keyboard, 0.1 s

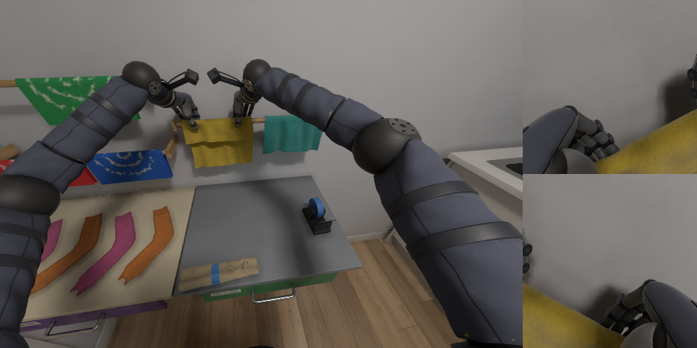R -87 242 602, -26 95 17, -14 -21 97, 23, tips 15 27 124, 21 65 126, 4 66 125, -12 65 122, -27 65 110. L -227 243 582, 19 95 24, 14 21 -97, 22, tips 15 -28 124, 21 -65 125, 4 -66 125, -12 -64 122, -28 -64 109. Base. Head 0 39. Camera 1407, 0 63 78, 100 0 0

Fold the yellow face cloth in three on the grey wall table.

R> a1 r1 s1 x16 thumb 0 2 0 index 0 -2 0 middle 0 -2 1 little 0 -2 0 L> r1 x15 thumb -1 -1 0 index 0 1 0 ring 0 2 0 little 0 1 0
